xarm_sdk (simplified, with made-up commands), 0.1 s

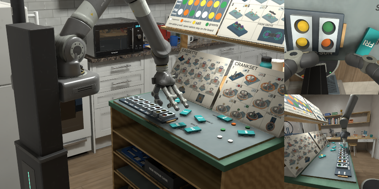R 516 -122 91, -1 -14 -99, -11 -98 14, 42, tips 0 -33 159, 30 124 157, 0 32 163, -30 124 158. Base. Camera -692 -1242 702, 65 69 -32, 73 -69 0
arm.set_servo_cartesian([516.5, -121.7, 91.1, 172.0, -0.1, -6.1])
arm.set_gripper_position(233)
arm.move_thumb(0.0, -32.9, 158.7)
arm.move_index(30.3, 124.3, 157.2)
arm.move_middle(0.0, 32.1, 162.7)
arm.move_ring(-30.3, 123.8, 157.8)
base.move(0.0, 0.0, 0.0)

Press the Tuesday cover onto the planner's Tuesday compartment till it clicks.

arm.set_servo_cartesian([515.8, -127.0, 91.0, 172.0, 0.0, -6.1])
arm.set_gripper_position(439)
arm.move_thumb(0.0, -56.9, 175.7)
arm.move_index(30.3, 124.2, 157.4)
arm.move_middle(0.0, 50.1, 176.7)
arm.move_ring(-30.3, 124.4, 157.3)
